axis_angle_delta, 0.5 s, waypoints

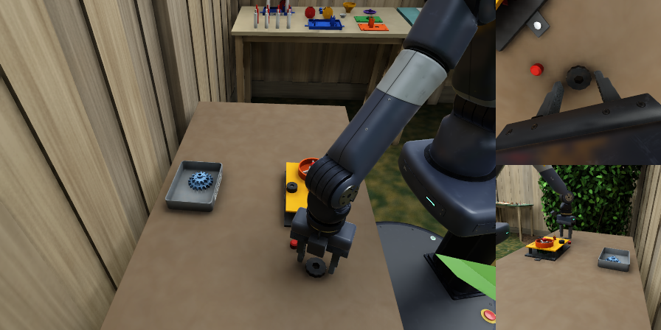R 484 189 29, 0 0 -100, -83 56 0, 55. Base. Camera 671 557 617, -10 -76 -64, -99 14 -2

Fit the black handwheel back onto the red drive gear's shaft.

position: -0.1 0.0 -1.5
base: 0.0 0.0 0.0
